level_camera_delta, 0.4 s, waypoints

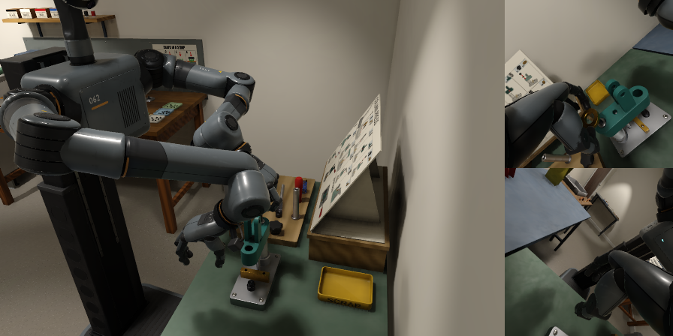R -134 571 620, -4 99 14, -97 -7 23, 56, tips 17 11 123, 27 83 125, 6 83 125, -13 40 67. L 0 544 775, 0 100 -1, -92 0 39, 19, tips 17 -21 108, 26 -70 109, 6 -45 64, -14 -42 56. Base. Camera 742, -2 48 87, 100 4 0

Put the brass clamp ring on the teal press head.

R500500501500500500501t500500500i500500500m500501500r500500500 L500507495500500500485t501494498i499506498m500500500r500500500 B500500500
